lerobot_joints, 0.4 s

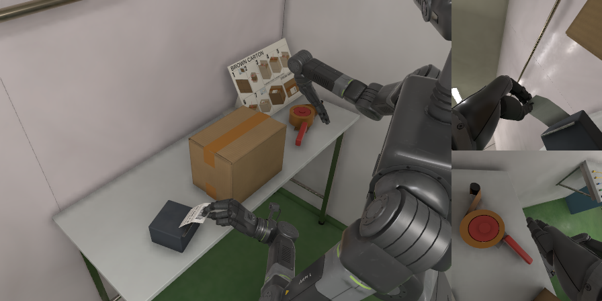R joints 27 46 -1 68 35 -115 144, 387 -568 879, 32 16 -94, -90 -26 -35, 30, tips 56 104 74, 27 143 97, 4 153 102, -18 145 97, -40 123 85. L joints 26 14 -84 80 98 99 -73, 452 69 910, 92 31 -24, -23 -8 -97, 0, tips 15 -42 124, 24 -51 125, 6 -52 126, -10 -41 58, -22 -41 52. Torso joints 377. Base. Camera 79 648 1705, 36 -68 -64, -89 -46 -2
{"right_j1.pos": 26.5, "right_j2.pos": 46.4, "right_j3.pos": -0.7, "right_j4.pos": 67.5, "right_j5.pos": 34.7, "right_j6.pos": -115.2, "right_j7.pos": 144.1, "right_grip.pos": 31, "right_thumb_x.pos": 55.9, "right_thumb_y.pos": 103.7, "right_thumb_z.pos": 73.9, "right_index_x.pos": 26.5, "right_index_y.pos": 143.5, "right_index_z.pos": 97.1, "right_middle_x.pos": 4.1, "right_middle_y.pos": 153.4, "right_middle_z.pos": 102.0, "right_ring_x.pos": -17.9, "right_ring_y.pos": 145.1, "right_ring_z.pos": 97.1, "right_little_x.pos": -39.8, "right_little_y.pos": 122.9, "right_little_z.pos": 85.4, "left_j1.pos": 26.2, "left_j2.pos": 13.9, "left_j3.pos": -84.0, "left_j4.pos": 80.0, "left_j5.pos": 97.8, "left_j6.pos": 99.1, "left_j7.pos": -73.3, "left_grip.pos": 0, "left_thumb_x.pos": 14.6, "left_thumb_y.pos": -41.6, "left_thumb_z.pos": 123.6, "left_index_x.pos": 23.9, "left_index_y.pos": -50.9, "left_index_z.pos": 125.3, "left_middle_x.pos": 5.8, "left_middle_y.pos": -52.3, "left_middle_z.pos": 125.5, "left_ring_x.pos": -9.6, "left_ring_y.pos": -40.6, "left_ring_z.pos": 57.5, "left_little_x.pos": -21.5, "left_little_y.pos": -41.1, "left_little_z.pos": 52.0, "t1.pos": 376.8, "forward.pos": 0.0, "left.pos": 0.0, "turn_left.pos": 0.0}

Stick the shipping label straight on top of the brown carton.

{"right_j1.pos": 26.6, "right_j2.pos": 52.2, "right_j3.pos": -5.8, "right_j4.pos": 71.4, "right_j5.pos": 44.7, "right_j6.pos": -110.6, "right_j7.pos": 131.5, "right_grip.pos": 31, "right_thumb_x.pos": 56.0, "right_thumb_y.pos": 103.6, "right_thumb_z.pos": 73.9, "right_index_x.pos": 26.5, "right_index_y.pos": 143.6, "right_index_z.pos": 96.9, "right_middle_x.pos": 4.1, "right_middle_y.pos": 153.5, "right_middle_z.pos": 101.9, "right_ring_x.pos": -17.6, "right_ring_y.pos": 144.3, "right_ring_z.pos": 97.6, "right_little_x.pos": -39.8, "right_little_y.pos": 123.1, "right_little_z.pos": 85.2, "left_j1.pos": 29.0, "left_j2.pos": 17.3, "left_j3.pos": -83.3, "left_j4.pos": 88.9, "left_j5.pos": 95.3, "left_j6.pos": 94.2, "left_j7.pos": -76.0, "left_grip.pos": 0, "left_thumb_x.pos": 17.2, "left_thumb_y.pos": -59.9, "left_thumb_z.pos": 116.0, "left_index_x.pos": 20.6, "left_index_y.pos": -41.2, "left_index_z.pos": 121.7, "left_middle_x.pos": 4.9, "left_middle_y.pos": -42.3, "left_middle_z.pos": 119.5, "left_ring_x.pos": -10.1, "left_ring_y.pos": -41.8, "left_ring_z.pos": 56.3, "left_little_x.pos": -21.2, "left_little_y.pos": -41.1, "left_little_z.pos": 51.9, "t1.pos": 377.0, "forward.pos": 0.1, "left.pos": 0.0, "turn_left.pos": 0.0}
